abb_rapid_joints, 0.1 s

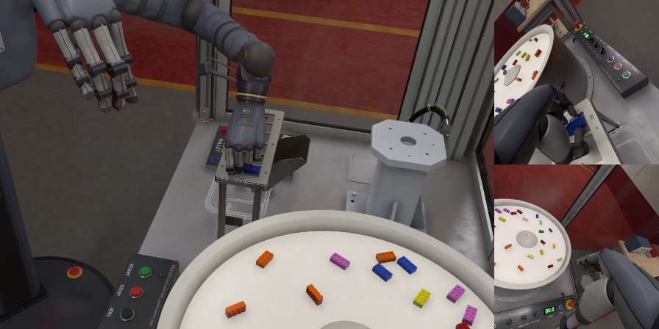R joints 118 10 -80 65 -102 94 -126, 611 -12 1378, 0 0 -100, 100 0 0, 96, tips 15 -12 123, 21 106 124, 4 106 125, -13 107 122, -28 104 102. L joints 17 63 -17 103 85 -69 -36, 478 344 977, -2 2 -100, -60 80 3, 11, tips 18 -28 107, 17 -65 108, 7 -44 69, -10 -41 61, -22 -40 55. Torso joints 782. Base. Camera 1146 -297 1721, -55 56 -62, 68 73 6
T_ROB_R: MoveAbsJ [118.0,10.3,-79.8,65.2,-101.6,94.0,-126.3], vmax, fine, tool0;
T_ROB_R: g_MoveTo 96.0;
T_ROB_R: Set_thumb [14.9,-12.0,123.1];
T_ROB_R: Set_index [21.1,105.6,124.2];
T_ROB_R: Set_middle [3.9,106.3,125.3];
T_ROB_R: Set_ring [-12.5,106.7,121.6];
T_ROB_R: Set_little [-28.1,104.3,102.2];
T_ROB_L: MoveAbsJ [17.3,63.0,-16.5,103.0,85.4,-68.9,-35.8], vmax, fine, tool0;
T_ROB_L: g_MoveTo 11.4;
T_ROB_L: Set_thumb [17.8,-28.4,106.7];
T_ROB_L: Set_index [17.4,-65.4,107.7];
T_ROB_L: Set_middle [6.7,-44.3,69.0];
T_ROB_L: Set_ring [-10.3,-40.9,60.9];
T_ROB_L: Set_little [-21.8,-39.9,55.4];
Set_torso [782.0];
Set_base [0.0,0.0,0.0];

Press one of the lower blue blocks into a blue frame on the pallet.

T_ROB_L: MoveAbsJ [17.3,62.9,-16.6,103.0,85.3,-68.9,-35.8], vmax, fine, tool0;
T_ROB_L: g_MoveTo 11.5;
T_ROB_L: Set_thumb [17.6,-28.5,106.5];
T_ROB_L: Set_index [17.8,-65.7,108.1];
T_ROB_L: Set_middle [5.8,-44.1,72.9];
T_ROB_L: Set_ring [-10.3,-40.0,65.0];
T_ROB_L: Set_little [-20.7,-38.6,57.7];
Set_base [-0.1,0.0,0.0];
